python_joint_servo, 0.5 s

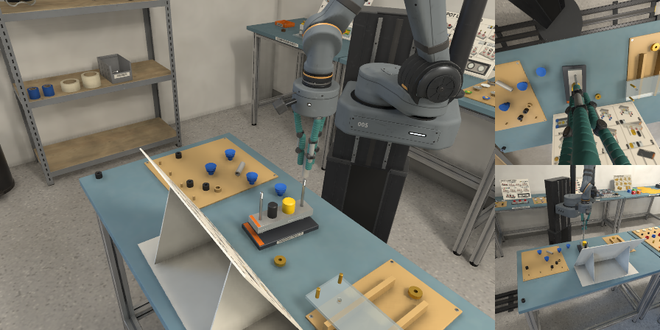R joints -37 102 13 136 -9 36 107, 291 -130 186, 0 0 -100, 2 100 0, 16. Torso joints 869. Base. Camera 1089 20 678, -79 -30 -54, -37 93 2
arm.servo_j([-0.650, 1.780, 0.224, 2.372, -0.163, 0.632, 1.867])
arm.gripper.move(0.016)
torso.move(0.869)
base.move(0.000, 0.000, 0.000)

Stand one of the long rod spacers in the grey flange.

arm.servo_j([-0.654, 1.780, 0.255, 2.379, -0.151, 0.587, 1.882])
arm.gripper.move(0.010)
